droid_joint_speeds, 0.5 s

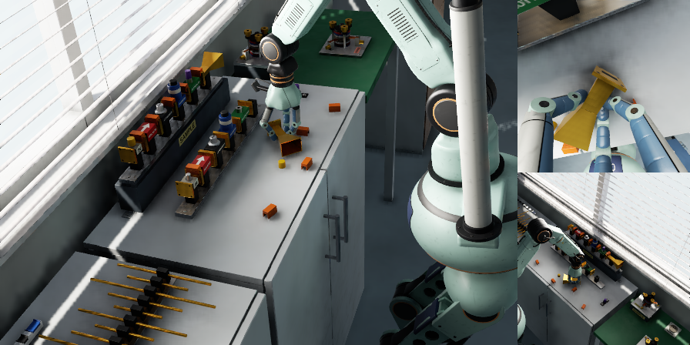R joints 14 24 112 4 36 120, 421 -111 27, 0 1 -100, -74 -67 0, 14, tips 0 -35 146, 6 1 147, -5 1 147. Torso joints 272. Base. Camera -125 1326 1002, 33 -74 -58, -93 -35 -9

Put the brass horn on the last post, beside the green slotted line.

[0.03, -0.18, -0.23, -0.03, 0.42, -1.08, 0.83, 0.000, 0.000, 0.000, 0.000, 0.000, 0.000, 0.000, 0.000, 0.000, 0.000, 0.000, 0.000, 0.000]
